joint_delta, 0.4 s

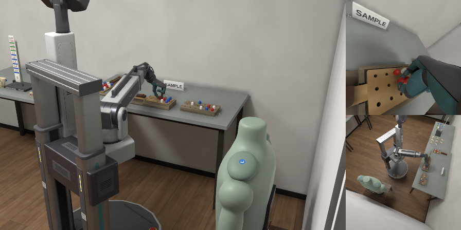R joints -28 98 62 -30 -75 55, 630 222 842, 0 0 -100, 91 -42 0, 0, tips 15 37 121, 16 63 122, 7 32 70, -8 29 64, -17 31 57. Torso joints 466. Base. Camera -931 -1347 1673, 67 62 -40, 69 -73 2

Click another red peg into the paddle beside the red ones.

R499493498499504504500t502521491i504476492m500500500r500500499l500500501 B500500500
